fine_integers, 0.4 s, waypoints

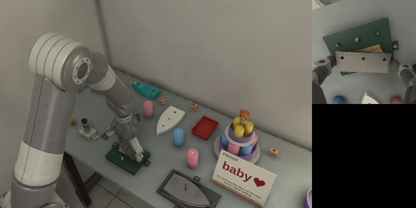R 435 200 58, 0 2 -100, 0 100 2, 119, tips 0 -72 176, 30 123 158, 0 70 178, -30 125 157. Base. Camera 141 -470 996, 39 60 -70, 80 -59 -5
43520,19960,5766,2,-31375,-273,11913,0,-7234,17558,3034,12323,15838,0,7009,17796,-3034,12498,15666,0,0,0

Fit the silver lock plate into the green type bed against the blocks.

43517,19961,5770,4,-31375,-274,9676,0,-6028,17763,3034,12123,15938,0,4784,17878,-3034,11998,16066,-4,0,-8
